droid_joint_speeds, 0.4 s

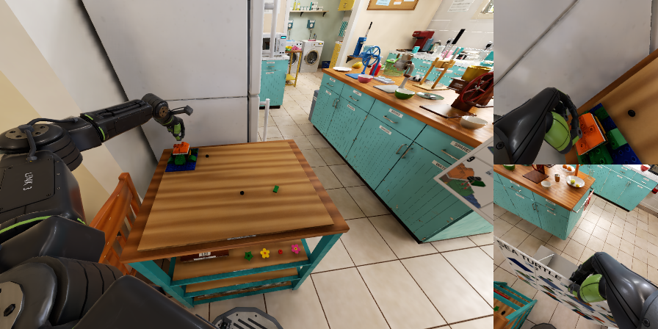R joints 133 52 -86 45 -104 113 -129, 477 -504 1290, 7 41 -91, 54 -78 -32, 0, tips 16 40 124, 21 53 126, 4 54 126, -13 52 122, -27 51 109. L joints 103 67 -109 68 77 -53 35, 570 563 948, 0 -1 -100, -88 -48 0, 0, tips 17 -39 105, 20 -51 107, 6 -44 67, -10 -42 60, -21 -40 54. Torso joints 383. Base. Head 24 41. Camera 100 34 1360, 69 30 -66, 40 -92 0

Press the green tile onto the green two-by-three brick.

[0.00, 0.00, 0.00, 0.01, 0.00, 0.00, 0.00, 1.00, 0.000, 0.000, 0.000, 0.000, 0.000, 0.000, 0.000, 0.000, 0.000, 0.000, 0.000, 0.000, 0.000, 0.000, 0.000, 0.05, 0.04, -0.07, 0.51, -0.25, -0.04, 0.40, 0.79, -0.004, 0.053, 0.006, -0.008, -0.062, 0.007, 0.001, 0.001, 0.018, 0.000, 0.000, 0.009, -0.001, 0.000, 0.007, 0.001, 0.000, 0.000, 0.000, 0.00, 0.00]
